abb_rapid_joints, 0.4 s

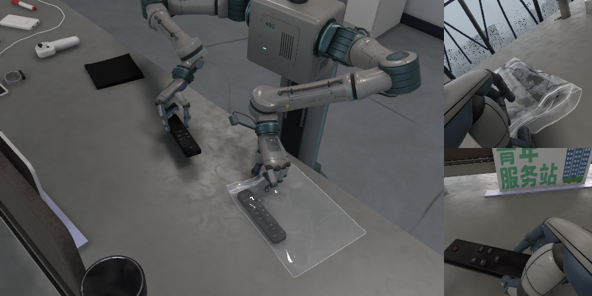R joints 88 53 92 123 22 75 -79, 563 -39 48, 29 60 -75, 89 -45 -1, 18, tips 17 20 122, 18 73 123, 7 32 70, -8 29 64, -17 31 56. L joints 124 52 49 120 18 108 -81, 556 264 8, 32 7 -94, -46 -86 -23, 22, tips 16 -19 106, 17 -77 105, 6 -36 87, -8 -31 78, -18 -32 71. Torso joints 577. Camera 1231 681 908, -55 -46 -70, -65 76 2
T_ROB_R: MoveAbsJ [88.2,53.5,92.5,123.4,22.3,75.1,-79.0], vmax, fine, tool0;
T_ROB_R: g_MoveTo 17.6;
T_ROB_R: Set_thumb [16.8,20.1,122.1];
T_ROB_R: Set_index [17.6,73.5,123.2];
T_ROB_R: Set_middle [6.6,32.1,69.7];
T_ROB_R: Set_ring [-7.8,29.0,63.6];
T_ROB_R: Set_little [-16.9,31.3,55.9];
T_ROB_L: MoveAbsJ [124.5,52.2,48.9,120.2,18.3,107.6,-81.0], vmax, fine, tool0;
T_ROB_L: g_MoveTo 21.8;
T_ROB_L: Set_thumb [16.4,-19.4,105.8];
T_ROB_L: Set_index [16.6,-76.6,105.0];
T_ROB_L: Set_middle [6.3,-36.0,87.2];
T_ROB_L: Set_ring [-8.3,-31.1,77.8];
T_ROB_L: Set_little [-18.4,-32.0,70.6];
Set_torso [576.8];

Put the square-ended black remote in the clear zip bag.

T_ROB_R: MoveAbsJ [86.7,45.1,92.7,124.4,20.2,75.9,-78.4], vmax, fine, tool0;
T_ROB_R: g_MoveTo 2.5;
T_ROB_R: Set_thumb [21.5,56.5,107.8];
T_ROB_R: Set_index [20.3,36.5,111.0];
T_ROB_R: Set_middle [6.6,32.2,69.6];
T_ROB_R: Set_ring [-8.2,28.4,61.6];
T_ROB_R: Set_little [-16.8,31.3,56.4];
T_ROB_L: MoveAbsJ [125.5,58.4,47.8,125.6,11.6,104.1,-80.6], vmax, fine, tool0;
T_ROB_L: g_MoveTo 22.0;
T_ROB_L: Set_thumb [16.0,-18.8,106.1];
T_ROB_L: Set_index [16.5,-76.7,105.0];
T_ROB_L: Set_middle [6.2,-36.2,86.6];
T_ROB_L: Set_ring [-8.3,-31.0,77.3];
T_ROB_L: Set_little [-17.5,-32.3,70.8];
Set_torso [577.8];
